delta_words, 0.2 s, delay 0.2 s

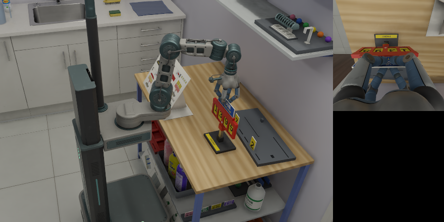R 338 994 1413, 1 100 0, 44 0 90, 15, tips 0 -16 157, 18 0 156, 0 18 156, -18 0 157. Base. Camera 2093, 2 61 79, 100 -4 0

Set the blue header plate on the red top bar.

R up 13 open 39t500477501i522500501m500521501r478500501 B500500500
